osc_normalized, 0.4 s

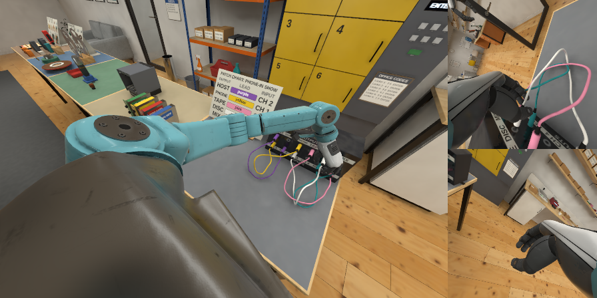R 428 -403 1123, 0 0 -100, 100 0 0, 24, tips 15 27 124, 23 66 125, 7 67 125. L 581 121 979, 29 10 -95, 10 99 14, 15, tips 15 -32 124, 24 -62 125, 6 -63 125. Base. Head 55 48. Camera 87 64 1449, 39 54 -75, 82 -58 0

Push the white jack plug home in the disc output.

[0.000, 0.000, 0.000, 0.000, 0.000, 0.000, 0.49, 0.000, 0.000, 0.000, 0.000, 0.000, 0.000, 0.000, 0.000, 0.000, -0.013, -0.003, -0.003, 0.017, -0.029, -0.050, 1.00, 0.000, -0.017, -0.002, -0.001, 0.016, 0.004, 0.000, 0.016, 0.001, 0.000, 0.000, 0.000, 0.000, 0.000]
